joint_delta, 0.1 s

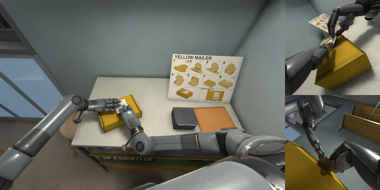R joints 20 37 -75 87 -84 -64 124, 517 -31 101, 86 10 -49, 48 16 86, 0, tips 17 41 123, 24 54 124, 6 53 124, -13 47 120. L joints 32 36 -42 83 85 -53 -54, 572 75 43, 3 -18 -98, -22 96 -19, 28, tips 59 -103 74, 33 -142 96, 6 -153 101, -22 -142 101. Torso joints 793. Base. Head -17 50. Camera 124 -22 693, 61 -19 -77, -29 -96 0

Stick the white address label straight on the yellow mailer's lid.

R501500500498500501502500t501507498i500496499m500497499r500500500 L501490498480502504485501t499500500i500500500m500501500r500498497 B500500500 E500500
